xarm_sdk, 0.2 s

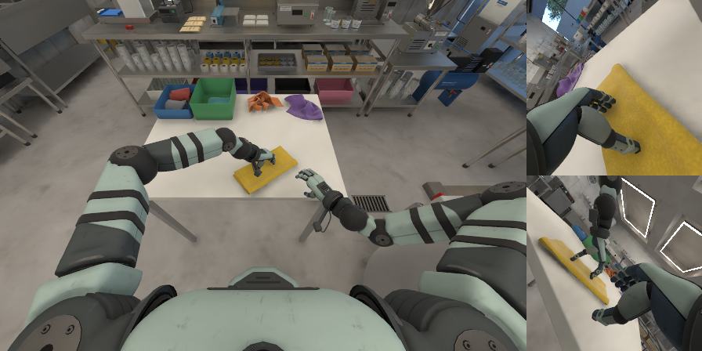R 446 -142 873, 52 30 -80, 70 40 60, 55, tips 13 5 105, 18 73 106, 3 73 105, -11 74 103. L 564 -10 818, 0 -1 -100, -66 75 0, 75, tips 13 4 104, 17 -83 105, 3 -84 105, -10 -83 102. Base. Head 0 56. Camera 125 -1 1412, 56 0 -83, 0 -100 0
right.set_servo_cartesian([445.7, -141.6, 873.0, 143.4, 0.1, 119.8])
right.set_gripper_position(585)
right.move_thumb(12.7, 5.3, 104.5)
right.move_index(17.9, 73.4, 105.6)
right.move_middle(3.4, 73.3, 105.4)
right.move_ring(-10.9, 74.1, 102.5)
left.set_servo_cartesian([564.4, -9.7, 818.0, -179.8, -0.3, -138.8])
left.set_gripper_position(794)
left.move_thumb(12.7, 4.4, 104.3)
left.move_index(17.4, -83.2, 105.2)
left.move_middle(3.3, -83.7, 105.4)
left.move_ring(-10.3, -83.3, 102.5)
base.move(0.0, 0.0, 0.0)
head.move(0.0, 56.0)

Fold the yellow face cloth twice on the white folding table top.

right.set_servo_cartesian([445.8, -141.6, 872.8, 143.4, 0.0, 119.9])
right.set_gripper_position(588)
right.move_thumb(12.8, 5.2, 104.5)
right.move_index(17.9, 73.6, 105.6)
right.move_middle(3.4, 73.4, 105.4)
right.move_ring(-10.9, 74.3, 102.5)
left.set_servo_cartesian([559.4, -9.5, 816.2, -179.9, -0.3, -129.3])
left.set_gripper_position(785)
left.move_thumb(13.7, 4.4, 104.4)
left.move_index(16.8, -83.0, 105.3)
left.move_middle(3.0, -82.1, 105.8)
left.move_ring(-10.3, -82.7, 102.5)
base.move(0.1, 0.1, 0.0)
